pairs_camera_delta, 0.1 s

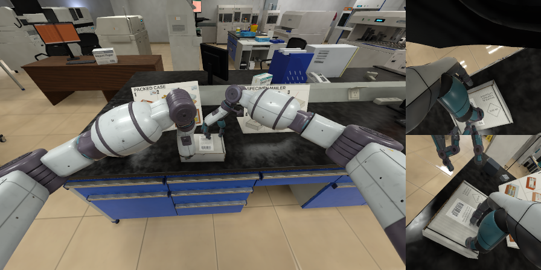R 65 0 780, 11 73 67, -99 10 6, 40, tips 21 28 153, 30 88 155, 6 89 154. L -69 42 639, -1 5 100, -18 -98 5, 46, tips 21 -13 153, 21 -103 155, 8 -54 93. Base. Camera 623, 0 -74 -67

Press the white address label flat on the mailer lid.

R: position x=+2 y=+6 z=+7 rotation rx=-0.2 ry=+0.1 rz=-0.1 grip=+1 thumb thumb_x=+0 thumb_y=+1 thumb_z=+0 index index_x=+0 index_y=+0 index_z=+0 middle middle_x=+0 middle_y=-1 middle_z=+1 | L: position x=-1 y=+0 z=+1 grip=+1 thumb thumb_x=+0 thumb_y=+0 thumb_z=+0 index index_x=+0 index_y=+0 index_z=+0 middle middle_x=+0 middle_y=+0 middle_z=-1 | base forward=+0 left=+0 turn_left=+0.0
